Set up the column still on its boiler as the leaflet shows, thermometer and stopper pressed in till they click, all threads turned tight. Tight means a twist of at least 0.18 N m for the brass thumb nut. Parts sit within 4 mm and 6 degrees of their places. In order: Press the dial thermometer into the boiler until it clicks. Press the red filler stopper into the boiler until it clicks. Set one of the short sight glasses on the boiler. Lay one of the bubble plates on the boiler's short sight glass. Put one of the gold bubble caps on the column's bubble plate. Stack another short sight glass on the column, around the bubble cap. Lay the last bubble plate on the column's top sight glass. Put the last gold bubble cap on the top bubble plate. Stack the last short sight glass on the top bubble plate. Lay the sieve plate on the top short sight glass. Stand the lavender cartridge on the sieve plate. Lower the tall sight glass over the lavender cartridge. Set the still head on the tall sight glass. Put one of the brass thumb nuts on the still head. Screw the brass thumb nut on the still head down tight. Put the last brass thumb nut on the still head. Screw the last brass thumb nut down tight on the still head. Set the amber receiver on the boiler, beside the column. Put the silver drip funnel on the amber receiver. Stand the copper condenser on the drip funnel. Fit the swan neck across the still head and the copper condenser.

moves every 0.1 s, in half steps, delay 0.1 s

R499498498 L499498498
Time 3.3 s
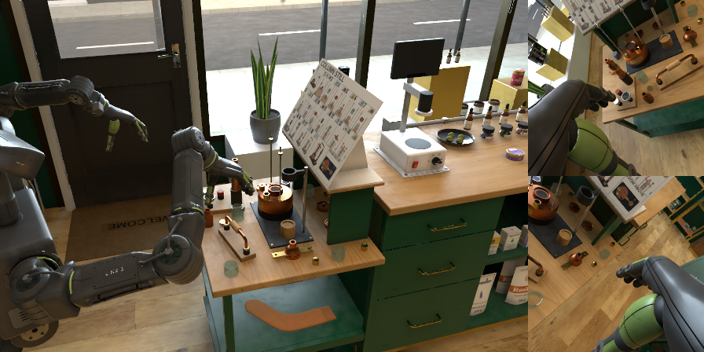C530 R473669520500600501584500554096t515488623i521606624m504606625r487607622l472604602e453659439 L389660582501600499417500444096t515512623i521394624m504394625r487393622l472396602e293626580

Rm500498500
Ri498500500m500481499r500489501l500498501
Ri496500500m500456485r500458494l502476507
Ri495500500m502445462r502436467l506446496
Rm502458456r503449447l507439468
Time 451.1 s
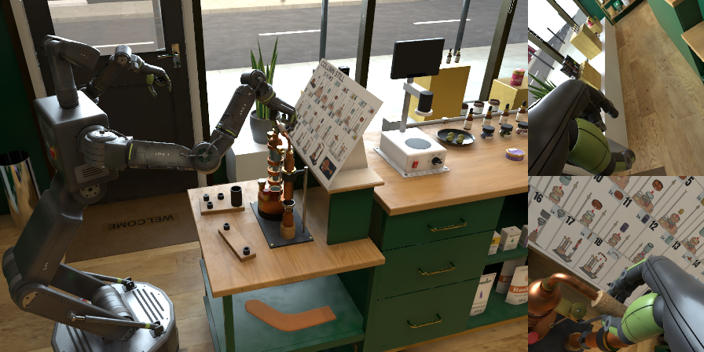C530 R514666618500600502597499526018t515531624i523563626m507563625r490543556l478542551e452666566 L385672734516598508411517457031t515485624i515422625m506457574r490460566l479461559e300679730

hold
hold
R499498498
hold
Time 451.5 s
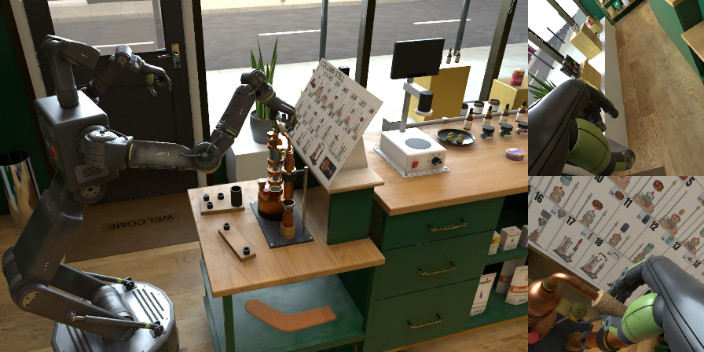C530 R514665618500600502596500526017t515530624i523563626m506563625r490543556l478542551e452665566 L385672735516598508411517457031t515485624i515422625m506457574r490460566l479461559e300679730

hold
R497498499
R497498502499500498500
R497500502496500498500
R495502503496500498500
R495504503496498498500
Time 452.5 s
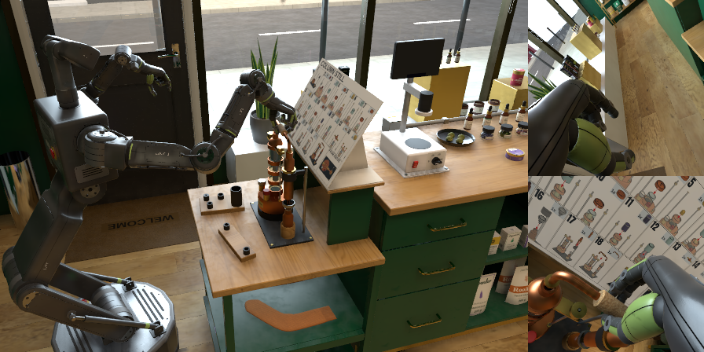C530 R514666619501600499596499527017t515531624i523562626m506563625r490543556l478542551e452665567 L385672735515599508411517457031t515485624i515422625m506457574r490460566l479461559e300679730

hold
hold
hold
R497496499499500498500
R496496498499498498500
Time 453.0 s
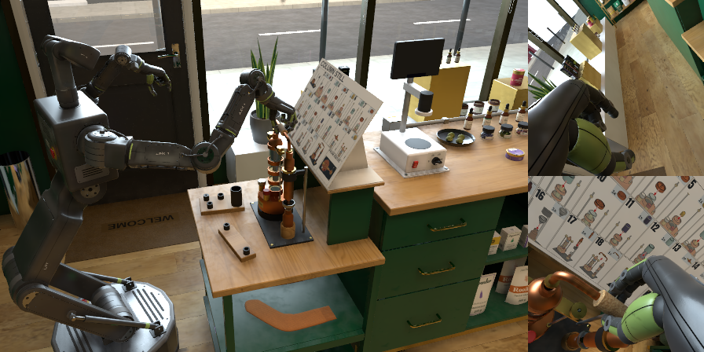C530 R514666619501600499596499527017t515531624i523562626m506563625r490543556l478542551e452665567 L385672735516598508411517457031t515485624i515422625m506457574r490460566l479461559e300679730

R497498495
R498502497t502517495i500491497m499493498
R498502497
R499502498
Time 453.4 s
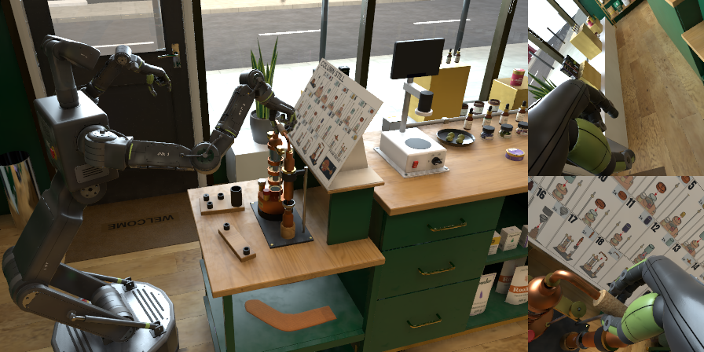C530 R514666618502600498596499528017t516530624i524562626m506562625r490543556l478542551e452666566 L385672735516598508411517457031t515485624i515422625m506457574r490460566l479461559e300679730

R499504498
R499504498
R499502498t499506498i499494498m501497498
Rm501498499
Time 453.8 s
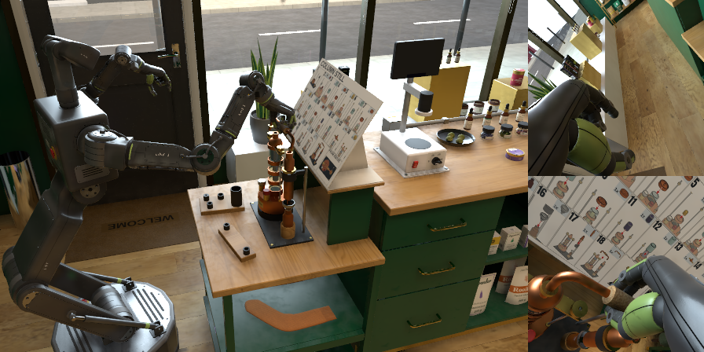C530 R514667618502600498596499528000t517544621i524555624m505556623r490543556l478542551e452667566 L385672735515599508411517457031t515485624i515422625m506457574r490460566l479461559e300679730

Rt499502500
Rt500503499i499496499m500498500
Rt500504499
R497498499501502497500t500505499i499496499m500498500
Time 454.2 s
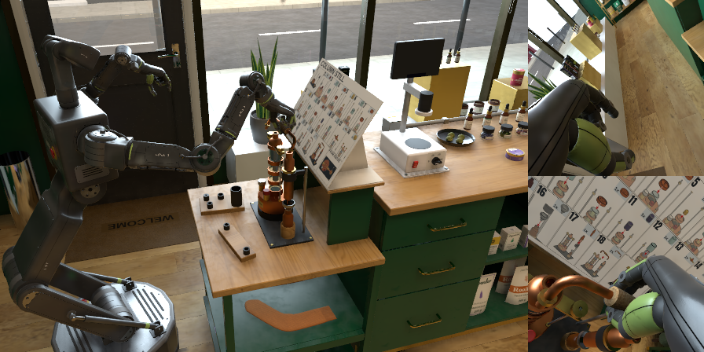C530 R514667618502600498596499528000t515543621i523553623m506554622r490543556l478542551e452667566 L385672735516598508411517457031t515485624i515422625m506457574r490460566l479461559e300679730

R497498499502504492500i499495499m500498499
R497498499502508489500m500497499
R496498498503510486500t501506498i499494498
R496498498502510484500t501507498m499497499
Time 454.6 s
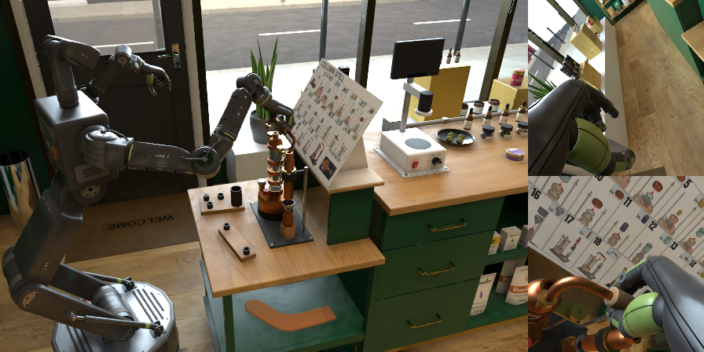C530 R514667619508600499597492523000t515542622i524553624m506553622r490543556l478542551e452669565 L385672735516599508411517457031t515485624i515422625m506457574r490460566l479461559e300679730

R497498499504510483500
R497498499504512483500
R499500498504512483500m500497499
R499500498504512481500
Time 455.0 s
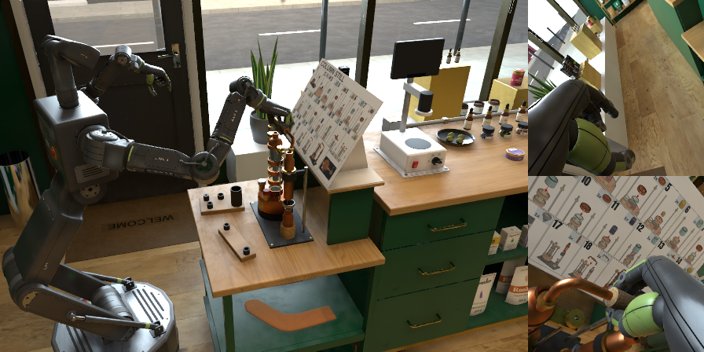C530 R514668619522598501597478514000t515543622i524553624m505553622r490543556l478542551e451673562 L385672735516599508411517457031t515485624i515422625m506457574r490460566l479461559e300679730

R497500499504512481500m500497498
R497498499504512483500
R499498498503512486500m500496498
R497498499503510486500
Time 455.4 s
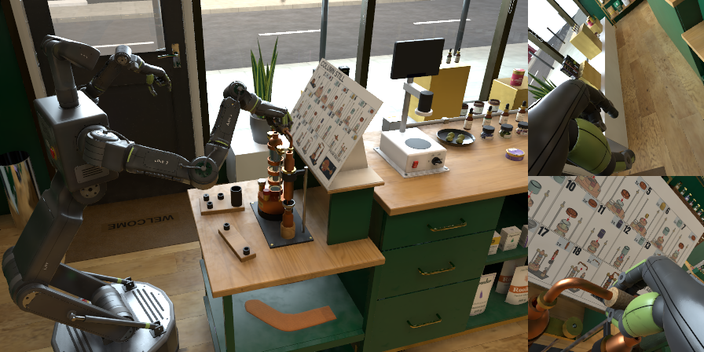C530 R515668619534594501594466504000t515542622i524553624m506552622r490543556l478542551e450676561 L385672735516599508411517457031t515485624i515422625m506457574r490460566l479461559e300679730

R497500499502508489500
R497498499502506492500
hold
hold
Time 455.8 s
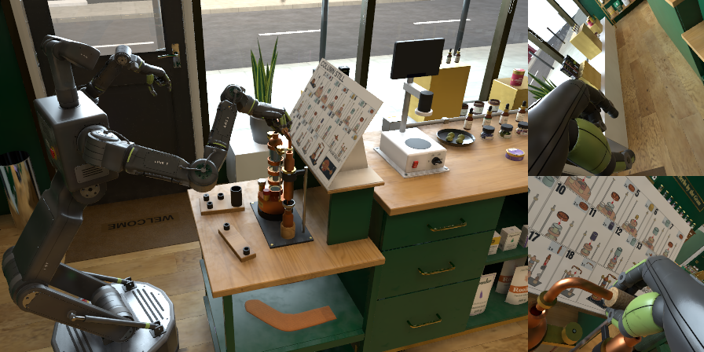C530 R515668619540592500592460500000t515542623i524553624m506552622r490543556l478542551e450678560 L385672735516599508411517457031t515485624i515422625m506457574r490460566l479461559e300679730

hold
R497498499497500499500m500496498
R497500502494500499500
R497504502493500497500i498495499
R497506502
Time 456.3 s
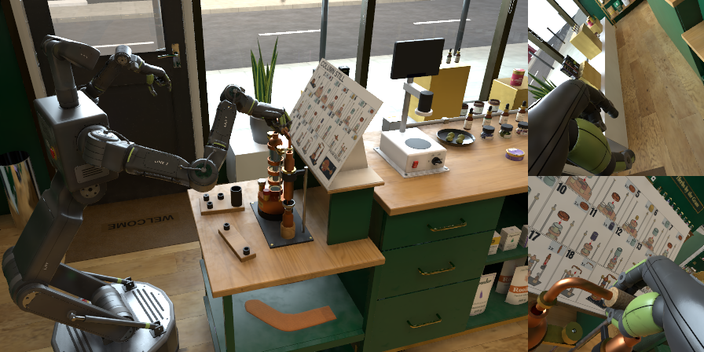C530 R515668619541591498591459501000t515542623i524553624m506552622r490543556l478542551e450678561 L385672735516598508411517457031t515485624i515422625m506457574r490460566l479461559e300679730

R497506499m499496497
R499508498t502508497i499493497
R499508498
R498506497
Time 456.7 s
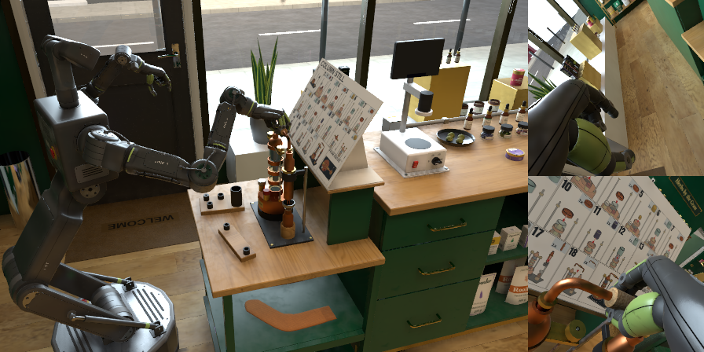C530 R514670620541591497591459501000t515542623i523553624m506551621r490543556l478542551e450679561 L385672735516598507411517457031t515485624i515422625m506457574r490460566l479461559e300679730

R498504497i499495498m500496498
R499502498
R499502498
hold
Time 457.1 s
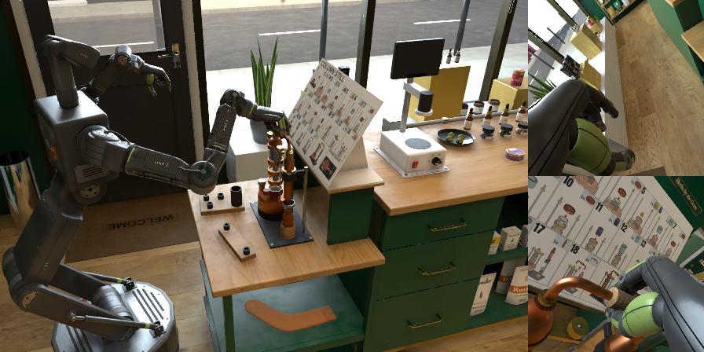C530 R515672619542591497591458501000t515542622i524552624m506551621r490543556l478542551e449680560 L385672735516598508411517457031t515485624i515422625m506457574r490460566l479461559e300679730

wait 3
Rt501508498
hold
R498496497i499496499
Rt501509497
hold
Ri498494498
hold
